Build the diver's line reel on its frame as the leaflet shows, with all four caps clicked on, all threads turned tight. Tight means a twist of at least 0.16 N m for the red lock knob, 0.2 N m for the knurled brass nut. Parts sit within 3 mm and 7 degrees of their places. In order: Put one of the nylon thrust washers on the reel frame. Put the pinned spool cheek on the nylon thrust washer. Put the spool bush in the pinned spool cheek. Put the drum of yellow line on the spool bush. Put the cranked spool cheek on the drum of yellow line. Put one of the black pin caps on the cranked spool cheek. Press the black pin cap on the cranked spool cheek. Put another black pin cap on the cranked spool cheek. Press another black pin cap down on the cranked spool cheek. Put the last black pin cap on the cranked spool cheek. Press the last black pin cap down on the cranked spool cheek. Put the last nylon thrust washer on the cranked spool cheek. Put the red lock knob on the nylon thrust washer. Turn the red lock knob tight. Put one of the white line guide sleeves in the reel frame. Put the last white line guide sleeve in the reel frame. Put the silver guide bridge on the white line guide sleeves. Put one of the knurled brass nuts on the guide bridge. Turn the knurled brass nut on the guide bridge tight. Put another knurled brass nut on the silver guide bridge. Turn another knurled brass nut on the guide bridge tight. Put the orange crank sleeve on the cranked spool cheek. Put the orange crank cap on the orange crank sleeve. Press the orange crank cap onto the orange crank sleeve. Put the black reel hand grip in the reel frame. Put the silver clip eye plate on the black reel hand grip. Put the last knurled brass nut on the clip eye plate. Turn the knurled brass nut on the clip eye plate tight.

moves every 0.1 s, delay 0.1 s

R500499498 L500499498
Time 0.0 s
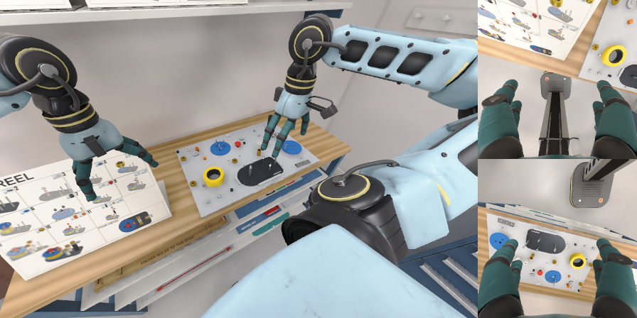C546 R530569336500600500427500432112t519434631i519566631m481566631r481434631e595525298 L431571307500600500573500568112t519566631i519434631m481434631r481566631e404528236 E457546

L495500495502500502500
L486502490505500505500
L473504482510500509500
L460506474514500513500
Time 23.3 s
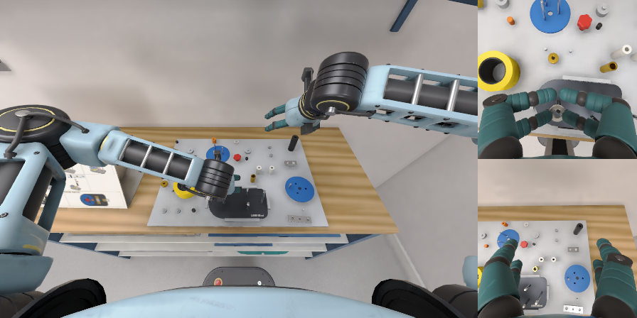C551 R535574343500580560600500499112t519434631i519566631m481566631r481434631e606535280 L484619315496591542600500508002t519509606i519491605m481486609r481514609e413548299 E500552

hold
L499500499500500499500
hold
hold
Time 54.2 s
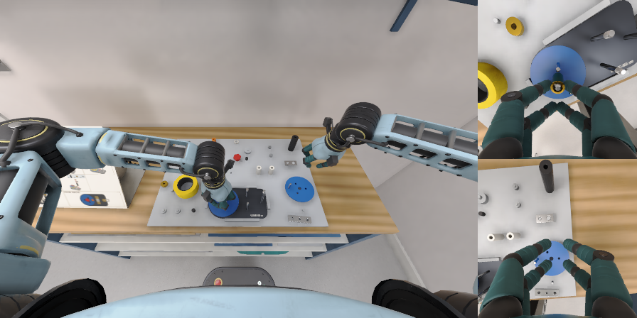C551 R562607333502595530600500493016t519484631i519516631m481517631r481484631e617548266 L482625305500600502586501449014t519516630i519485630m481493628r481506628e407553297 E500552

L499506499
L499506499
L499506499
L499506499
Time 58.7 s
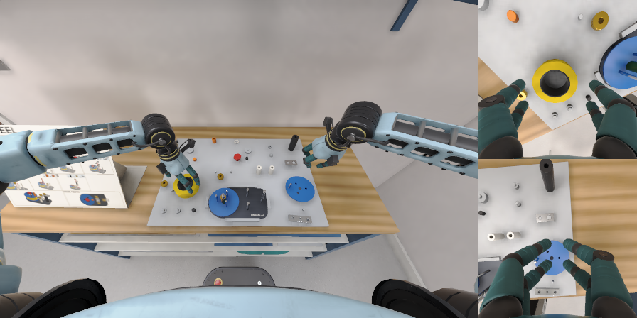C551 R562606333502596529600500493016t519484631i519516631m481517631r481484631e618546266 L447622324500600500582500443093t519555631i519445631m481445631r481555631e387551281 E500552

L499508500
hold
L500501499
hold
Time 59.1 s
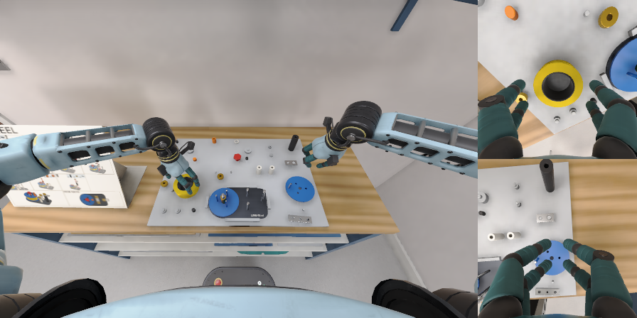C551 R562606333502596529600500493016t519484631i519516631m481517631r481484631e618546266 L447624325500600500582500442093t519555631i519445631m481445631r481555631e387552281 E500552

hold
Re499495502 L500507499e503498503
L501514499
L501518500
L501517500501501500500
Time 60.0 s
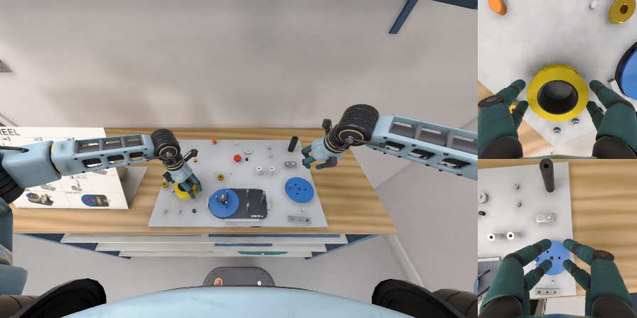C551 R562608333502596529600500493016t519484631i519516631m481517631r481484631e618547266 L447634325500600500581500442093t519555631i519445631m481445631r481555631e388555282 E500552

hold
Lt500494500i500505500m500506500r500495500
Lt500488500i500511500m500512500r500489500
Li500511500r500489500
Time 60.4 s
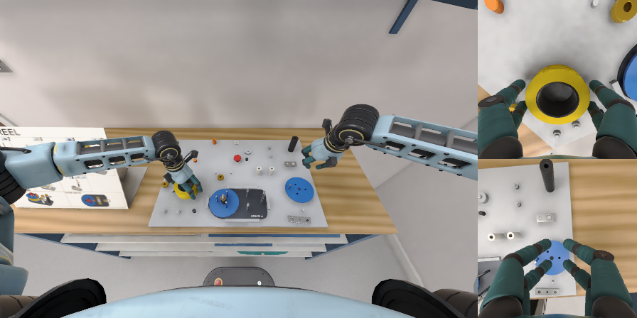C551 R562608333502596529600500493016t519484631i519516631m481517631r481484631e618547266 L447635325500600500581500442092t519554631i519446631m481446631r481554631e389556282 E500552

Lt500497500i500506500m500506500r500494500
Lt500494501i500511501m500512501r500490501
Lt500488500i500519500m500521500r500482500
L500498499t500487500i500520500m500521500r500481500
L500493499i500518500
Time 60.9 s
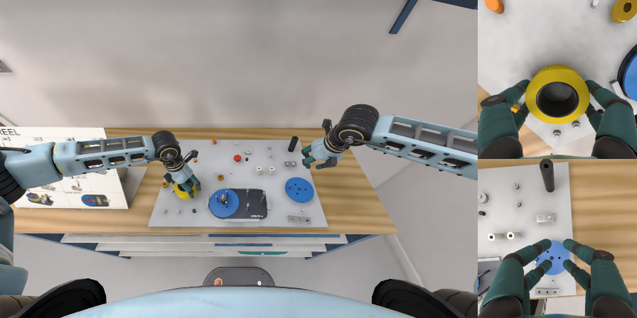C551 R562608333502596529600500493016t519484631i519516631m481517631r481484631e618547266 L447635325500600500581500442076t519546631i519454632m481454631r481546632e389556282 E500552

L500486499
L500480499
L500479499
L500485499
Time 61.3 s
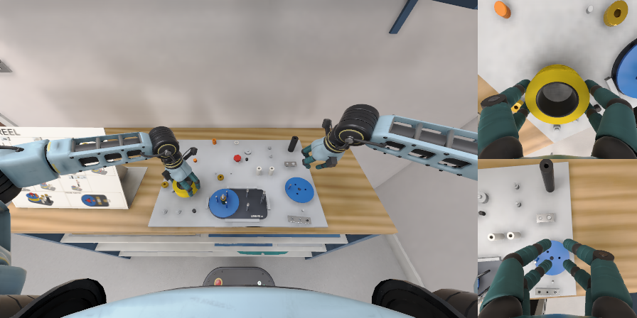C551 R562608333502596529600500493016t519484631i519516631m481517631r481484631e618547266 L447630325500600500581500442076t519546631i519454632m481454631r481546632e388554282 E500552

L500492499
hold
hold
hold
L501488498
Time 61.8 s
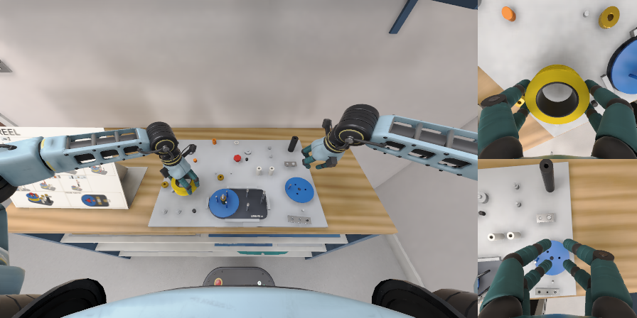C551 R562608333502596529600500493016t519484631i519516631m481517631r481484631e618547266 L447628325500600500581500442076t519546631i519454632m481454631r481546632e387553281 E500552

L505477497
L520467491
L537465484
L555471477e528486526
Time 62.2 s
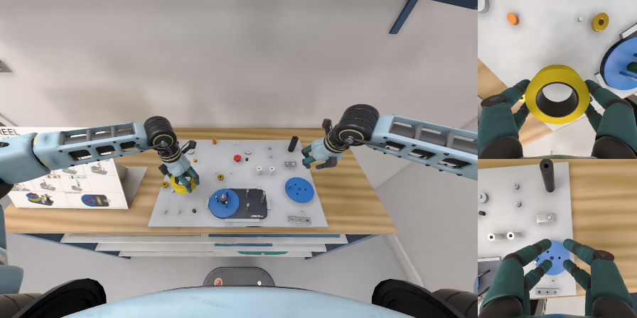C551 R562608333502596529600500493016t519484631i519516631m481517631r481484631e618547266 L450621324500600500581500442076t519546631i519454632m481454631r481546632e388551282 E500552

L565481473499500501500e539490533
L567491471e545494534
L562496473499500500500
L547503478
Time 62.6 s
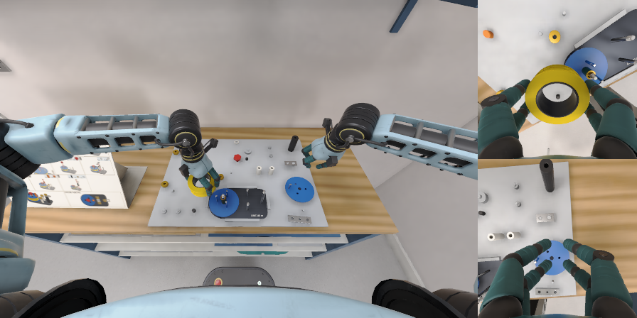C551 R562608333502596529600500493016t519484631i519516631m481517631r481484631e617547266 L473613314498600500581501442076t519546631i519454632m481454631r481546632e403546294 E500552

L531508485
L515507492
L505504496
hold
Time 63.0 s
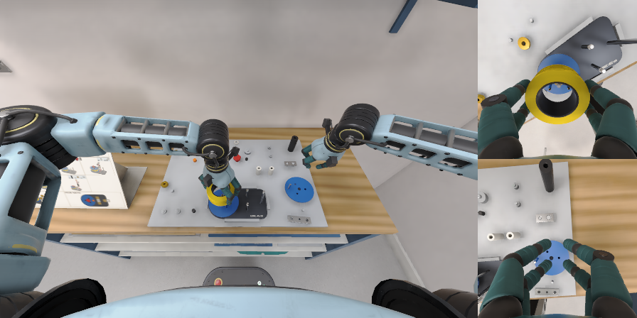C551 R562608333502596529600500493016t519484631i519516631m481517631r481484631e617547266 L484615310499600499581501442076t519546631i519454632m481454631r481546632e410548298 E500552

hold
hold
hold
L499500500500500499500
L499501500
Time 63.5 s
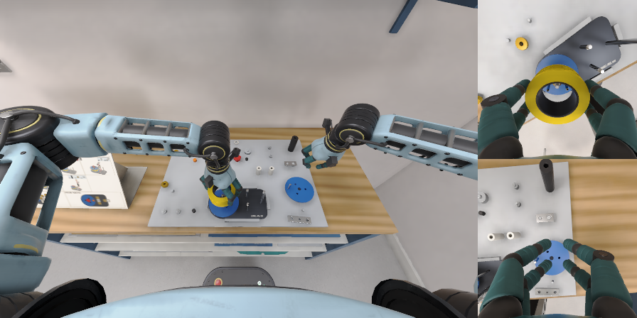C551 R562608333502596529600500493016t519484631i519516631m481517631r481484631e617547266 L484615309499600499581500442076t519546631i519454632m481454631r481546632e410548298 E500552

L499503500
L499505500
L499506499
L499506499
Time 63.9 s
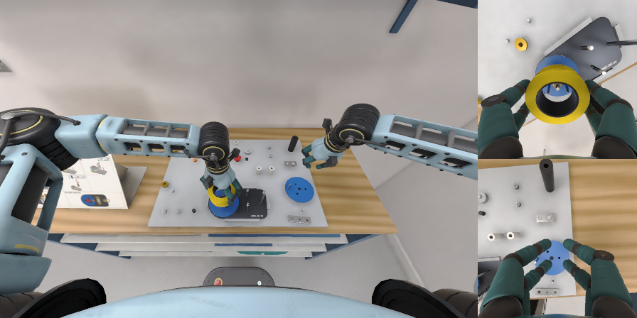C551 R562608333502596529600500493016t519484631i519516631m481517631r481484631e617547266 L484617310500600499581499442076t519546631i519454632m481454631r481546632e410549298 E500552

L499506499
L499506499
L499506499
L499506499
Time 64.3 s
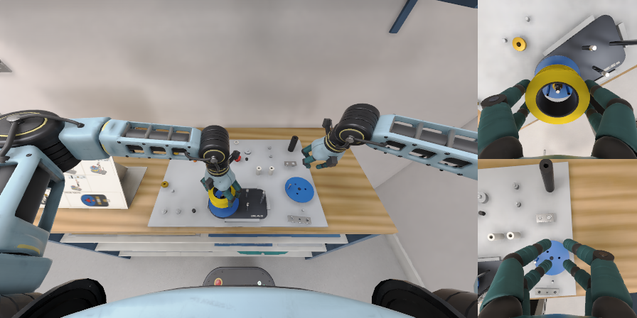C551 R562608333502596529600500493016t519484631i519516631m481517631r481484631e617547266 L484619310500600499581500442076t519546631i519454632m481454631r481546632e410550298 E500552

L500506499
L500505498
L499505498
L499506499
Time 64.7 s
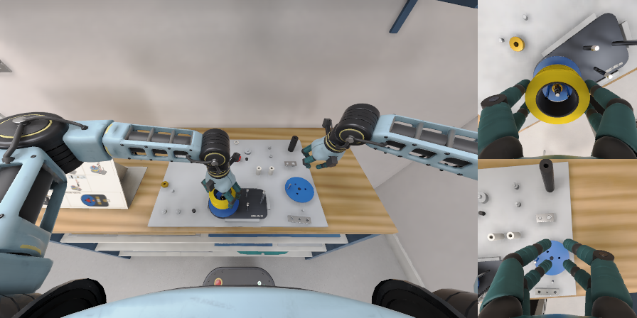C551 R562608333502596529600500493016t519484631i519516631m481517631r481484631e617547266 L484621310500600499581499442076t519546631i519454632m481454631r481546632e410551298 E500552

L499506499
L499506499
L499506499
L499506499
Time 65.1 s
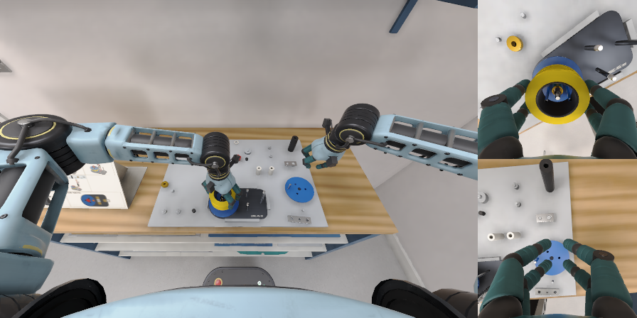C551 R562608333502596529600500493016t519484631i519516631m481517631r481484631e617547266 L484624310500600499581500442076t519546631i519454632m481454631r481546632e411552298 E500552

L499506499
L499506499
L500506499
L500506499
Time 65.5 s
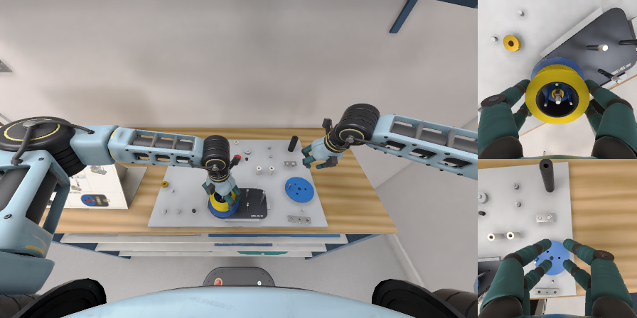C551 R562608333502596529600500493016t519484631i519516631m481517631r481484631e617547266 L484626310500600499581500442076t519546631i519454632m481454631r481546632e411553298 E500552

L499505499
L499505499
L499506499
L499506498
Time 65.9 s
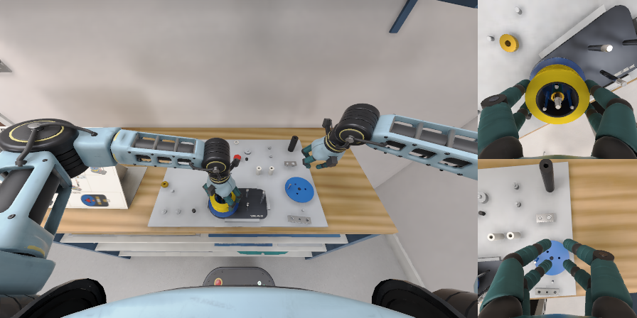C551 R562608333502596529600500493016t519484631i519516631m481517631r481484631e617547266 L484629310500600499581499442076t519546631i519454632m481454631r481546632e411555298 E500552

L499506499
L500505499
L500503499
hold
